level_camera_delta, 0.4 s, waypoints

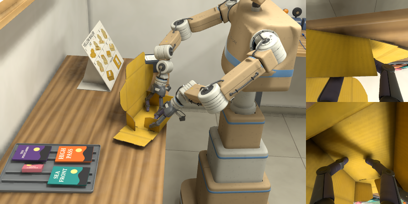R 27 1028 1734, -24 95 -22, 67 -1 -74, 43, tips 0 -30 146, 0 29 147. L 29 1009 1599, -67 74 8, -12 0 -99, 0, tips 0 22 145, 0 8 141. Base. Camera 1048, 2 49 87, 100 -3 0

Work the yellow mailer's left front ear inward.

R501508503501500500505t500499501i500504502 L501500497503500527500t500489496i500508494 B500500500
